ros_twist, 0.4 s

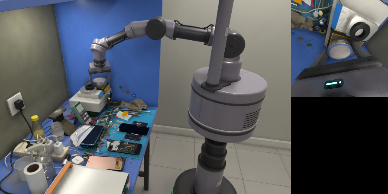R 582 432 929, 39 -9 -91, 21 98 0, 91. Camera -590 874 1474, 74 -49 -47, -55 -84 1

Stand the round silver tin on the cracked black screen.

twist: {linear: {x: -0.093, y: -0.005, z: 0.074}, angular: {x: 0.00, y: 0.00, z: 0.00}}
gripper: {position: 0.085}
